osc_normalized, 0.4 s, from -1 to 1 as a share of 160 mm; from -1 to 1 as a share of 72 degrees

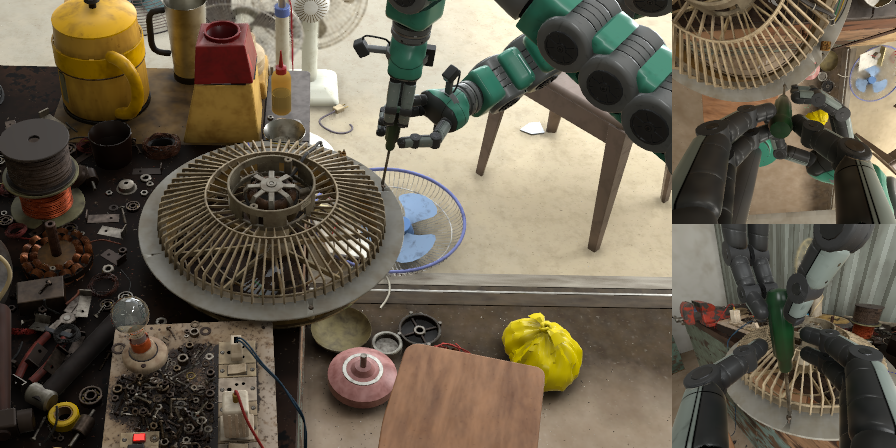R 772 -59 186, 50 86 1, 86 -50 7, 32, tips 0 -25 145, 12 24 146, -12 24 147. L 771 -55 230, 7 0 -100, 24 -97 2, 12, tips 0 14 145, 12 -16 146, -12 -14 146. Camera 435 1195 1163, 24 -70 -67, -94 -35 3

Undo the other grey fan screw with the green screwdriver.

[0.000, 0.001, 0.000, 0.000, 0.000, 0.000, 0.50, 0.000, 0.000, 0.000, 0.000, 0.000, 0.000, 0.000, 0.000, 0.000, 0.012, 0.001, 0.003, -0.034, 0.015, 0.492, 1.00, 0.000, 0.000, 0.000, 0.000, 0.000, 0.000, 0.000, 0.000, 0.000]
